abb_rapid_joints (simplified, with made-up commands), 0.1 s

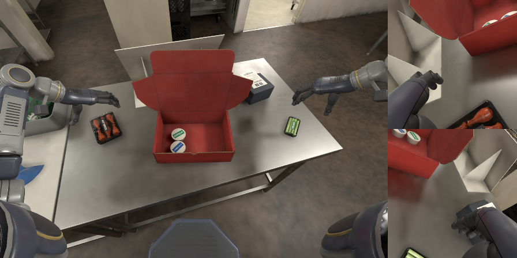R joints 66 77 -71 57 104 -86 -71, 523 -421 145, 0 0 -100, 50 87 0, 93, tips 15 -7 124, 20 100 126, 4 100 125, -12 101 122, -28 101 104. L joints 62 58 -53 70 80 -91 -63, 514 365 103, 0 -1 -100, -52 85 -1, 96, tips 15 36 107, 21 -130 107, 4 -130 108, -13 -131 104, -31 -124 84. Torso joints 516. Base. Head 0 55. Camera 106 0 606, 57 0 -82, 0 -100 0
T_ROB_R: MoveAbsJ [65.7,77.2,-71.5,57.3,104.2,-85.8,-71.1], v10, fine, tool0;
T_ROB_R: g_MoveTo 92.7;
T_ROB_R: Set_thumb [14.7,-7.3,124.5];
T_ROB_R: Set_index [20.5,100.4,125.9];
T_ROB_R: Set_middle [3.8,100.4,125.4];
T_ROB_R: Set_ring [-12.4,101.1,122.0];
T_ROB_R: Set_little [-27.7,100.9,104.2];
T_ROB_L: MoveAbsJ [61.7,58.4,-53.4,69.6,80.2,-91.1,-62.6], v10, fine, tool0;
T_ROB_L: g_MoveTo 96.0;
T_ROB_L: Set_thumb [15.3,36.3,106.5];
T_ROB_L: Set_index [21.0,-129.7,106.8];
T_ROB_L: Set_middle [3.6,-130.2,108.5];
T_ROB_L: Set_ring [-12.8,-130.6,104.2];
T_ROB_L: Set_little [-31.0,-124.5,84.1];
Set_torso [515.6];
Set_base [0.0,0.0,0.0];
Set_head [0.1,55.1];

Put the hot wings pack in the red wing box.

T_ROB_R: MoveAbsJ [65.7,77.3,-71.4,57.4,104.2,-85.8,-71.0], v10, fine, tool0;
T_ROB_R: g_MoveTo 92.5;
T_ROB_R: Set_middle [3.8,100.5,125.4];
T_ROB_R: Set_ring [-12.2,100.4,121.6];
T_ROB_R: Set_little [-27.8,101.0,104.2];
T_ROB_L: MoveAbsJ [62.1,56.9,-54.5,69.2,79.3,-89.4,-64.2], v150, fine, tool0;
T_ROB_L: Set_thumb [14.8,35.9,106.8];
T_ROB_L: Set_index [20.9,-129.0,107.4];
T_ROB_L: Set_middle [3.6,-130.2,108.4];
T_ROB_L: Set_ring [-12.8,-130.8,104.1];
T_ROB_L: Set_little [-31.1,-125.1,83.3];
Set_base [0.0,-0.1,0.0];
